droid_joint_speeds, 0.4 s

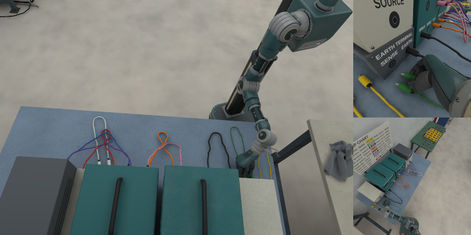R joints 6 12 12 91 -26 -66 100, 539 -426 13, 56 -4 -83, -9 -100 0, 5, tips 16 32 123, 16 61 124, 6 43 72, -9 40 63, -21 39 57. Torso joints 785. Base. Camera 689 -917 1108, -44 22 -87, 31 95 8

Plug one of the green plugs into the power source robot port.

[0.00, 0.00, 0.00, 0.00, 0.00, 0.00, 0.00, 0.94, 0.001, -0.015, 0.001, -0.001, 0.015, 0.003, 0.000, 0.000, -0.001, 0.000, 0.000, -0.001, -0.001, 0.000, 0.000, 0.000, 0.000, 0.000, 0.000]
